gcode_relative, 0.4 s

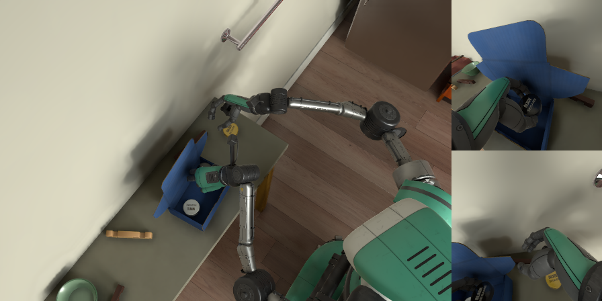R 724 -130 180, 25 71 -65, 94 -34 -1, 30, tips 15 25 124, 24 70 125, 6 71 125, -10 40 66, -21 39 60. L 673 13 109, 30 -23 -92, -70 -72 -5, 47, tips 17 -17 124, 24 -79 125, 6 -78 125, -11 -43 56, -22 -42 51. Base. Camera 316 347 1456, 24 -30 -92, -82 -57 -3

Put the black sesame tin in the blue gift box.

T1 G91 G1 X11.5 Y-0.4 Z1.8 A0.4 B0.0 C0.6 S25.2
T1 M100 (thumb) 0.1 -3.0 0.1
T1 M100 (index) 0.1 -0.8 -0.1
T1 M100 (middle) 0.0 -1.4 0.0
T1 M100 (little) 0.3 0.4 1.0
T2 G91 G1 X0.2 Y-0.4 Z-0.5 A0.0 B0.0 C0.0 S32.2
T2 M100 (thumb) -1.2 0.1 0.1
